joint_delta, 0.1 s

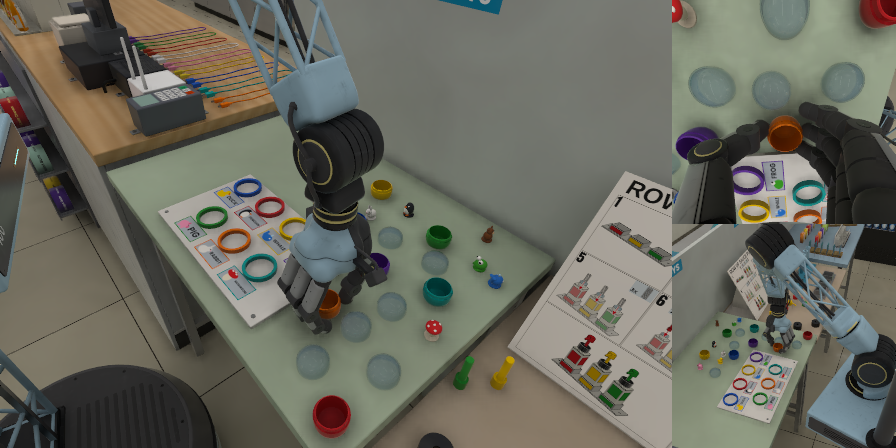R joints -13 47 -42 121 54 36 104, 564 -201 30, -3 -1 -100, -99 -14 3, 42, tips 0 -32 175, 30 28 177, 0 34 178, -30 28 177. Torso joints 530. Base. Camera 381 -567 548, 35 67 -65, 90 -44 2

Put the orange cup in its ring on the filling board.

R500500500500500500500485t500507499i500498500m500490498r500497499 B500500500
